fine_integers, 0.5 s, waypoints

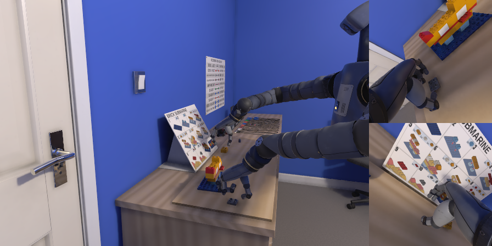R 581 -213 97, 0 0 -100, 99 -13 0, 51, tips 15 14 124, 23 80 125, 6 79 126, -10 40 66, -21 40 59. L 510 236 30, 0 0 -100, -97 25 0, 33, tips 15 -14 110, 15 -81 111, 6 -44 74, -10 -40 66, -21 -39 60. Base. Camera 496 1068 440, 21 -96 -18, -98 -21 -1
58061,-21317,9708,-23597,-20711,33,5080,1508,1372,12443,2331,7966,12539,605,7939,12551,-991,4045,6608,-2134,3976,5890,50981,23583,2967,19277,-24803,90,3330,1540,-1383,10954,1531,-8057,11067,606,-4370,7397,-1034,-3984,6616,-2150,-3897,5975,0,0,0

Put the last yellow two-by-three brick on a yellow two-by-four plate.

57622,-34029,7148,-23892,-20356,32,5057,1505,1412,12441,2330,8030,12536,609,7946,12547,-991,4046,6624,-2134,3876,5990,50981,23618,2937,19281,-24803,87,3396,1551,-1368,10994,1534,-8075,11061,577,-4370,7485,-1045,-3991,6639,-2109,-3892,6031,18,-4,0
